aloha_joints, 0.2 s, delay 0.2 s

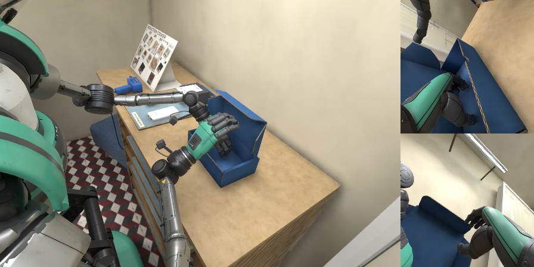R joints 47 37 -79 111 -75 -78 103, 537 -61 998, 99 -2 -14, 14 0 99, 48, tips 15 14 124, 21 80 125, 4 75 125, -13 80 121, -27 82 109. L joints 50 22 -44 79 65 -61 -63, 591 36 817, 35 -1 -93, -6 100 -4, 67, tips 11 -6 124, 19 -88 126, 4 -89 125, -13 -90 122, -27 -90 109. Torso joints 240. Base. Camera 179 -435 1366, 45 65 -61, 85 -52 7
[0.880, 0.391, -0.775, 1.374, 1.137, -1.062, -1.097, 0.70, 0.011, -0.006, 0.124, 0.019, -0.088, 0.126, 0.004, -0.089, 0.125, -0.013, -0.090, 0.122, -0.027, -0.090, 0.109, 0.821, 0.649, -1.372, 1.939, -1.310, -1.353, 1.797, 0.50, 0.015, 0.014, 0.124, 0.021, 0.080, 0.125, 0.004, 0.075, 0.125, -0.013, 0.080, 0.121, -0.027, 0.082, 0.109, 0.240, 0.000, 0.000, 0.000]

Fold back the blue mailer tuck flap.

[0.876, 0.379, -0.780, 1.329, 1.143, -1.052, -1.122, 0.71, 0.015, -0.006, 0.125, 0.021, -0.088, 0.125, 0.004, -0.089, 0.125, -0.013, -0.089, 0.122, -0.028, -0.092, 0.108, 0.837, 0.651, -1.386, 1.928, -1.299, -1.359, 1.807, 0.52, 0.015, 0.014, 0.124, 0.021, 0.080, 0.125, 0.004, 0.080, 0.125, -0.013, 0.080, 0.121, -0.027, 0.083, 0.109, 0.240, 0.000, 0.000, 0.000]
